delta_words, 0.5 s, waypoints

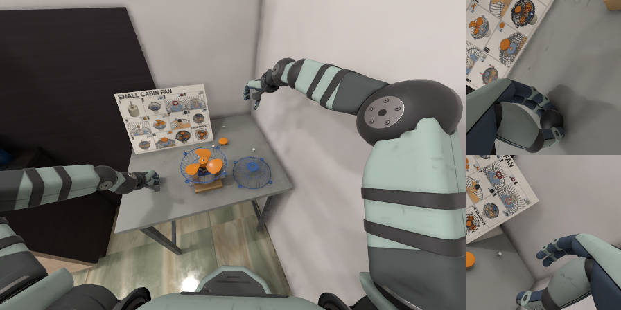R 73 322 564, -9 98 20, -48 -21 85, 48, tips 13 8 105, 20 69 105, 5 69 105, -9 34 55. L -347 609 359, -1 100 0, 11 0 -99, 21, tips 13 -21 104, 20 -55 105, 5 -54 105, -8 -34 54. Base. Camera 621, 0 75 66, 100 0 0

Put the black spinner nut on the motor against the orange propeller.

R right 0 open 1t500499500i500500500m500500500r500500500 L right 5 up 39 away 5 tipaway 2 ccw 1 close 16t501487497i499507498m500506498r500500497 B500500500
